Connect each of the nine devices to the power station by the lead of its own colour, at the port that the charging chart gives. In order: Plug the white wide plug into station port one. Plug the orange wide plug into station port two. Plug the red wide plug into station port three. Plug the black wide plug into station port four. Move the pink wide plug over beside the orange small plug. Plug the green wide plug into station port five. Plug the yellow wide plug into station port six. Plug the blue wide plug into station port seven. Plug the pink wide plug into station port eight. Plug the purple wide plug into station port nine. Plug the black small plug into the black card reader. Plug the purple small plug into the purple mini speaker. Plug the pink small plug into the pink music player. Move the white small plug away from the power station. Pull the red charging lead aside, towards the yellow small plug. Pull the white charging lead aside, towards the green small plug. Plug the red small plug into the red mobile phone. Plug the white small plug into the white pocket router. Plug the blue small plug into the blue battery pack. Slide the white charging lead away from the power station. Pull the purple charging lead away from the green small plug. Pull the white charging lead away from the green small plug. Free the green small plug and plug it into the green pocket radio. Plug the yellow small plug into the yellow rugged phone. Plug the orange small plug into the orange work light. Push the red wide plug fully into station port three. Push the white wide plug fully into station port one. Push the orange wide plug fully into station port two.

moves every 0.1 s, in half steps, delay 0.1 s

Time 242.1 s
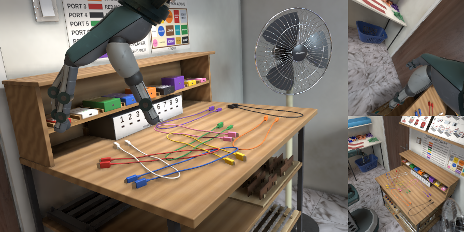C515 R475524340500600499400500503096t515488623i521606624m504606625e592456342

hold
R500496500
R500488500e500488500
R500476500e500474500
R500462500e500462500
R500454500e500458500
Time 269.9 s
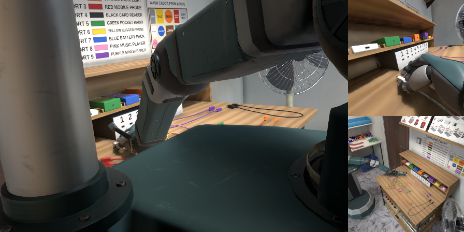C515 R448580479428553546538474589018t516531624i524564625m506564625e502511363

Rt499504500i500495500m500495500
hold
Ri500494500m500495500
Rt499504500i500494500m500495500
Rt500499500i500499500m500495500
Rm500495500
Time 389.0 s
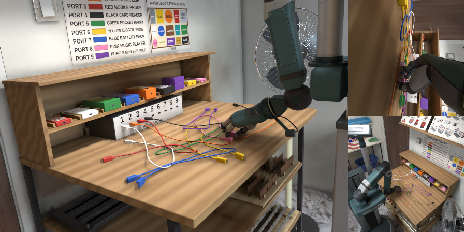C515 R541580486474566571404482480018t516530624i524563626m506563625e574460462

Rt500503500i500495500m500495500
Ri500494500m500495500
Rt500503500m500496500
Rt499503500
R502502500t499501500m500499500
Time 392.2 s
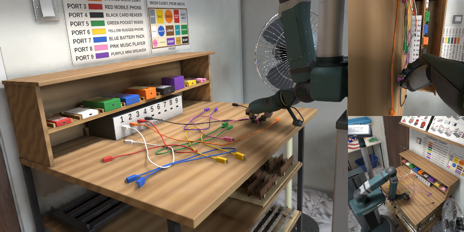C515 R568580519500565576403481517005t516534625i524555626m507555625e592460483

Rt500495500i500506500m500506500
Rt500494499i501513500m500509500
Rt500498500i500511499m500509501
Ri500510499m500504501
Rt500501500
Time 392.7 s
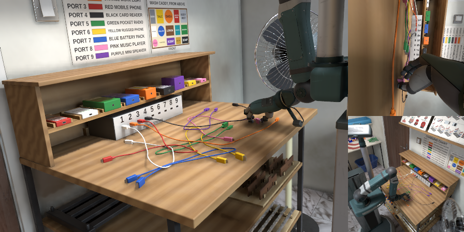C515 R569580519501566575403482517021t515529624i524566625m507564625e592460484

R499490498t500501500i500498500m500499500
R499478498t500497500i500500501m500503500
R496458489500498500500
R494444482500496500500
R491446477500494500500
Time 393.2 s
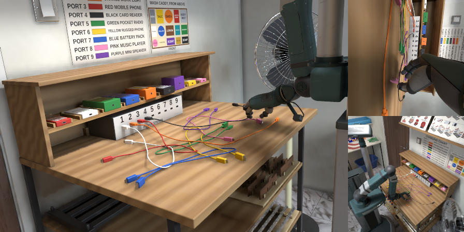C515 R568573517499566575403482515025t515527624i524567626m507567625e594452479

R492458480
R494476488
R497490495500498500500
hold
hold
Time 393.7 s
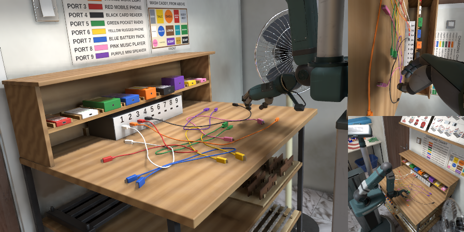C515 R566567514498566575402482513026t515527625i524567626m507567625e595446475

B499500500
B491500500
B478500500
R499500498 B468500500
B470500500
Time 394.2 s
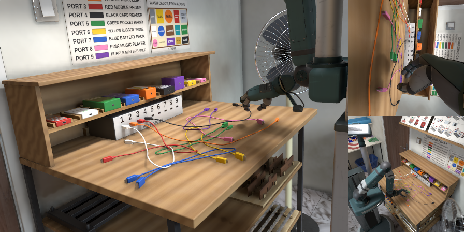C515 R562567508498566575402482513026t515527625i524567626m507567625e590446469

B482500500
hold
hold
hold
R499498498500500500500
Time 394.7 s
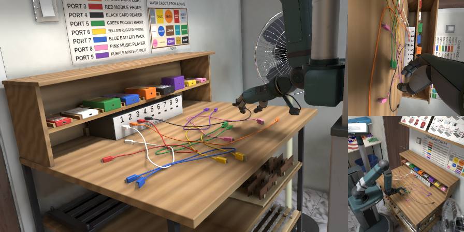C515 R559567504498566575402482513026t515527625i524567626m507567625e588446466

hold
R502500500
hold
hold
R498498501489506504500t500503500i500496500m500497500
R495496505475514511500t501505499i500498499m500498499
